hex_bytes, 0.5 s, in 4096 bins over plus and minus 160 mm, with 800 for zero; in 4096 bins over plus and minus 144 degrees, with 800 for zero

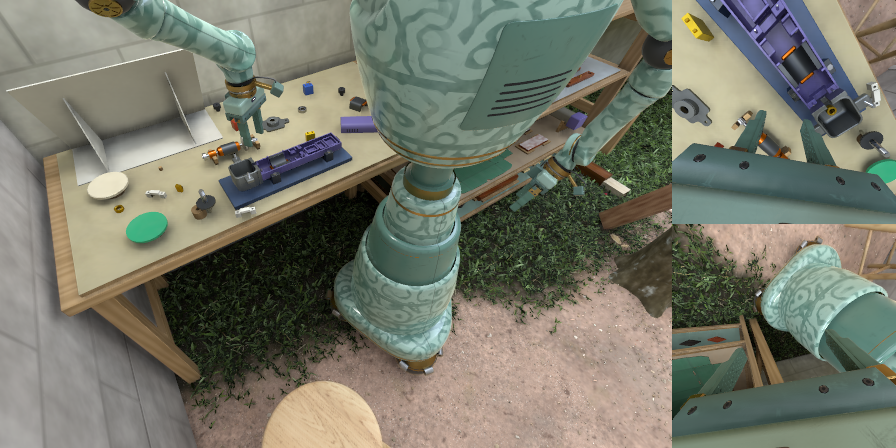R 556 765 723, -46 89 -5, -55 -32 -77, 110. L -222 529 740, 0 100 0, -36 0 -93, 49. Base. Camera 1408, -1 77 64, 100 1 0

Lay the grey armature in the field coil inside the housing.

8008008008008008000004D17978BA7FC7FF6328DC800800800
